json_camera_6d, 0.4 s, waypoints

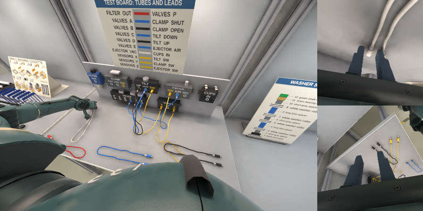R 482 198 239, -28 46 84, -69 52 -51, 28. L -485 18 789, -11 17 98, -98 16 -14, 24. Base. Head 15 45. Camera 591, 0 -71 -71
{"right": {"position": [0.482, 0.198, 0.239], "rotation": [0.671, 0.722, -0.169, -0.686, 0.520, -0.509], "gripper": 0.028}, "left": {"position": [-0.485, 0.018, 0.789], "rotation": [0.179, 0.972, -0.149, -0.977, 0.159, -0.142], "gripper": 0.024}, "base": [0.000, 0.000, 0.000], "head": [0.262, 0.785]}

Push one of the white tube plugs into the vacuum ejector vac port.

{"right": {"position": [0.482, 0.198, 0.239], "rotation": [0.671, 0.722, -0.169, -0.686, 0.520, -0.509], "gripper": 0.028}, "left": {"position": [-0.485, 0.023, 0.793], "rotation": [0.181, 0.972, -0.149, -0.977, 0.159, -0.143], "gripper": 0.000}, "base": [0.000, 0.000, 0.000], "head": [0.262, 0.785]}
